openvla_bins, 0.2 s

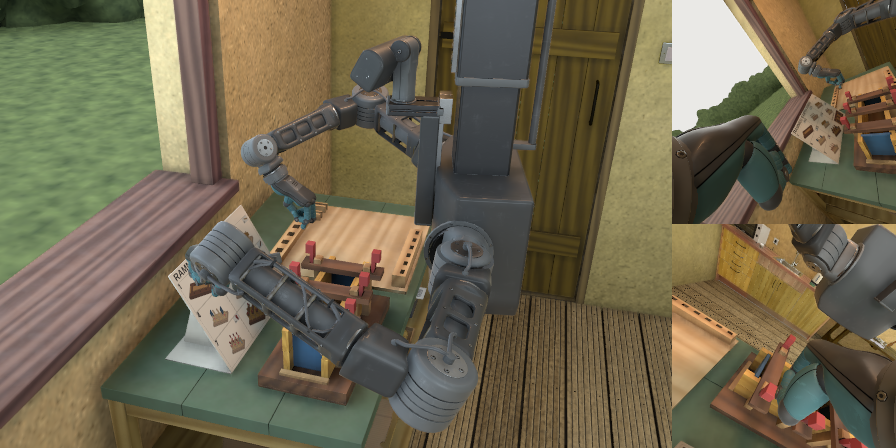R -90 1 1793, -2 87 49, 95 17 -27, 0, tips 28 50 84, 17 52 126, 6 44 81, -10 40 73. L -214 119 1222, -11 74 66, 38 64 -66, 0, tips 21 -44 80, 17 -48 125, 6 -43 75, -10 -40 66. Base. Camera 1104, 0 -89 -46

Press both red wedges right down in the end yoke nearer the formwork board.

128 128 128 128 128 128 0 127 128 127 128 128 128 128 128 125 128 128 127 128 128 128 128 128 128 0 128 128 128 128 128 128 128 128 128 128 128 128 128 128 128
